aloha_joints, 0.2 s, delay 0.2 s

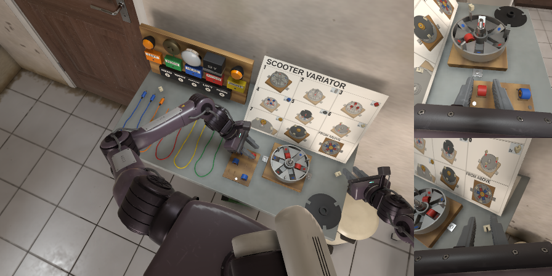R joints 79 71 -112 110 -11 -5 -104, 537 -205 117, 57 49 -66, 65 -76 0, 25. L joints 25 48 -40 93 -63 4 -155, 461 118 63, 8 -72 -68, -99 -11 0, 33. Torso joints 795. Base. Camera 28 48 1093, 35 22 -91, 50 -86 -1
[0.443, 0.835, -0.691, 1.629, -1.093, 0.071, -2.711, 0.30, 1.382, 1.244, -1.959, 1.911, -0.191, -0.092, -1.806, 0.23, 0.795, 0.000, 0.000, 0.000]

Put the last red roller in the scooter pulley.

[0.442, 0.829, -0.699, 1.616, -1.085, 0.070, -2.723, 0.30, 1.382, 1.244, -1.959, 1.911, -0.191, -0.092, -1.806, 0.23, 0.795, 0.000, 0.000, 0.000]
